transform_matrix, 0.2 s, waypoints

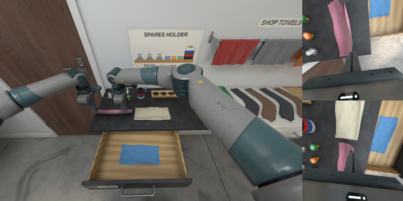R 650 175 881, 5 0 -100, -100 0 -5, 2. L 649 360 881, 5 0 -100, -100 0 -5, 2. Base. Head 0 42. Camera 140 3 1433, 74 0 -67, 0 -100 0
right matrix: 0.002 -0.999 0.049 0.650 -1.000 -0.002 0.003 0.175 -0.003 -0.049 -0.999 0.881; gripper: 0.002
left matrix: 0.004 -0.999 0.054 0.649 -1.000 -0.004 0.005 0.360 -0.005 -0.054 -0.999 0.881; gripper: 0.002
base: 0.000 0.000 0.000
head: 0.002 0.734

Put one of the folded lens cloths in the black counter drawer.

right matrix: 0.001 -0.999 0.047 0.652 -1.000 -0.001 0.002 0.172 -0.002 -0.047 -0.999 0.919; gripper: 0.004
left matrix: 0.004 -0.999 0.052 0.651 -1.000 -0.004 0.006 0.357 -0.006 -0.052 -0.999 0.920; gripper: 0.004
